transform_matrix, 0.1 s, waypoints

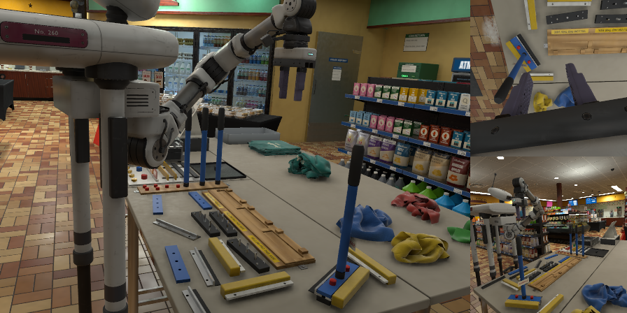R 566 -203 514, -1 0 -100, 0 100 0, 47. Base. Camera -136 -938 583, 57 79 -24, 82 -57 6
matrix: -1.000 0.001 -0.007 0.566 0.001 1.000 0.000 -0.203 0.007 0.000 -1.000 0.514; gripper: 0.047
base: 0.000 0.000 0.000

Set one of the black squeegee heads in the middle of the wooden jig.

matrix: -1.000 0.000 0.000 0.565 0.000 1.000 0.000 -0.202 0.000 0.000 -1.000 0.515
base: 0.011 -0.003 0.002
